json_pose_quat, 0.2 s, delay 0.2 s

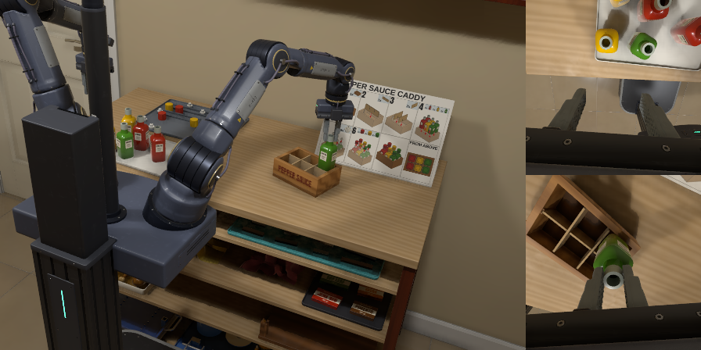R 595 -388 173, 0 0 -100, 47 -88 0, 22. L 355 329 240, 0 0 -100, -1 -100 0, 66. Base. Camera -991 -804 962, 80 32 -50, 41 -91 7
{"right": {"position": [0.595, -0.388, 0.173], "rotation": [0.002, 0.970, 0.241, -0.002], "gripper": 0.022}, "left": {"position": [0.355, 0.329, 0.240], "rotation": [0.000, 1.000, -0.004, 0.002], "gripper": 0.066}, "base": [0.000, 0.000, 0.000]}

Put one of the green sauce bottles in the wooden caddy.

{"right": {"position": [0.595, -0.388, 0.155], "gripper": 0.000}}
